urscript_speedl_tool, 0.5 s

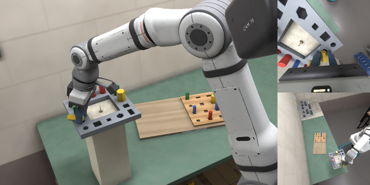R -222 619 794, -24 97 5, -21 0 -98, 27. Camera 1738, -4 56 83, 100 7 0

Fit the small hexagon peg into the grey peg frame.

speedl(in_tool([0.000, 0.000, -0.001, 0.00, 0.00, 0.00]), a=5)
rq_move(232)
